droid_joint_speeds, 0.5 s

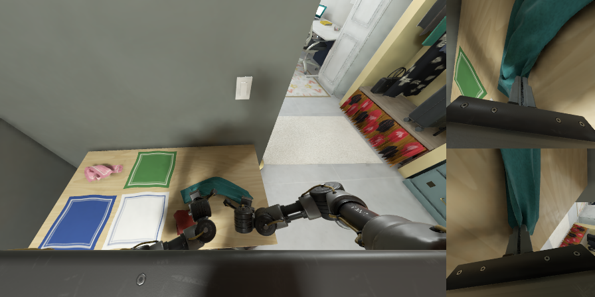R joints 39 19 -115 100 23 -90 15, 377 -113 806, 57 -17 -81, 77 -24 59, 2. L joints 5 5 -64 90 82 -60 -80, 406 139 808, 54 24 -81, -71 -39 -59, 2. Torso joints 903. Base. Head 0 52. Camera 125 0 1591, 61 0 -79, 0 -100 0

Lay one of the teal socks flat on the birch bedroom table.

[0.01, 0.00, -0.01, 0.01, 0.00, -0.01, 0.01, 0.80, -0.04, -0.03, 0.07, 0.01, -0.03, 0.05, -0.06, 0.82, 0.000, 0.000, 0.000, 0.000, 0.00, 0.00]
